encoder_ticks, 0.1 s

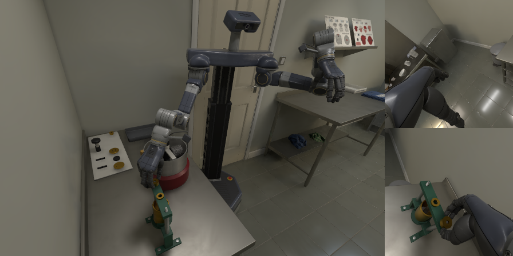R joints 28 57 -14 58 2 -79 16, 654 -446 222, 0 0 -100, 84 -55 0, 29, tips 15 25 125, 23 69 125, 6 69 126, -10 40 66, -21 39 60. L joints 47 95 -39 94 70 -113 35, 488 253 499, 0 0 -100, -100 0 0, 96, tips 15 12 123, 21 -106 124, 4 -106 125, -13 -107 122, -28 -104 102. Torso joints 649. Base. Camera 1158 -386 734, -86 12 -49, 12 99 4
2370,2697,1893,2712,2070,1154,2234,29,15,25,125,23,69,125,6,69,126,-10,40,66,-21,39,60,2588,3128,1607,3118,2849,762,2444,96,15,12,123,21,-106,124,4,-106,125,-13,-107,122,-28,-104,102,649,0,0,2048

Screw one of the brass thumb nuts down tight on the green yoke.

2380,2695,1897,2712,2101,1164,2180,29,15,25,125,23,69,126,6,69,126,-10,41,65,-21,39,59,2587,3128,1606,3118,2849,762,2444,96,15,12,123,21,-106,124,4,-106,125,-13,-107,122,-28,-104,102,649,0,0,2048
